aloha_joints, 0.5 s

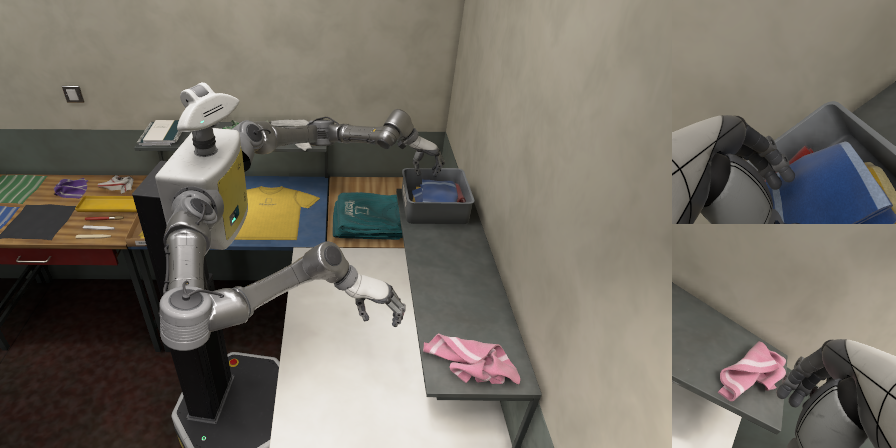R joints 57 88 -63 132 42 -59 75, 615 -336 496, 18 0 -98, 98 1 18, 59, tips 12 13 134, 24 88 136, 6 89 135, -11 89 131. L joints 41 62 -26 102 46 -78 44, 720 430 473, 7 2 -100, -98 -16 -8, 41, tips 14 -21 134, 25 -78 136, 7 -80 135, -11 -80 132. Torso joints 942. Base. Camera 649 -1256 1485, -13 79 -61, 99 16 0
[0.721, 1.074, -0.459, 1.784, 0.795, -1.366, 0.774, 0.40, 0.014, -0.021, 0.134, 0.025, -0.078, 0.136, 0.007, -0.080, 0.135, -0.011, -0.080, 0.132, 1.001, 1.534, -1.102, 2.302, 0.734, -1.027, 1.308, 0.57, 0.012, 0.013, 0.134, 0.024, 0.088, 0.136, 0.006, 0.089, 0.135, -0.011, 0.089, 0.131, 0.942, 0.000, 0.000, 0.000]

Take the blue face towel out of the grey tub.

[0.651, 1.061, -0.476, 1.805, 0.699, -1.272, 0.818, 0.38, 0.014, -0.023, 0.134, 0.025, -0.078, 0.136, 0.007, -0.079, 0.135, -0.011, -0.079, 0.132, 1.001, 1.534, -1.102, 2.301, 0.734, -1.026, 1.309, 0.57, 0.012, 0.013, 0.134, 0.024, 0.088, 0.136, 0.006, 0.089, 0.135, -0.011, 0.089, 0.131, 0.942, 0.000, 0.000, 0.000]
